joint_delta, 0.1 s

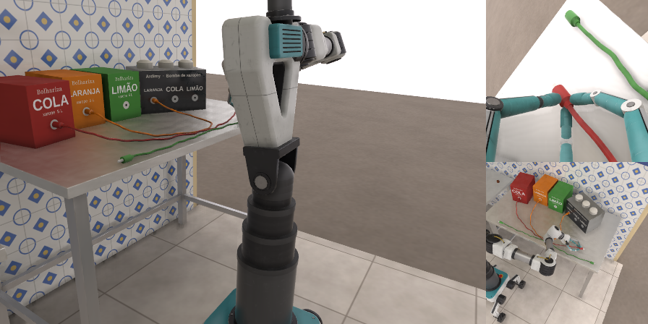R joints 79 92 -97 121 27 -86 -65, 474 -693 863, 24 -74 -63, -19 60 -77, 11, tips 0 -15 198, 10 5 199, -8 4 199. Torso joints 264. Base. Camera -330 768 1178, 45 -83 -33, -87 -49 4

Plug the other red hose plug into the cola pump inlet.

R511506520510517482478489t500507498i487493495m513494495 B500500500
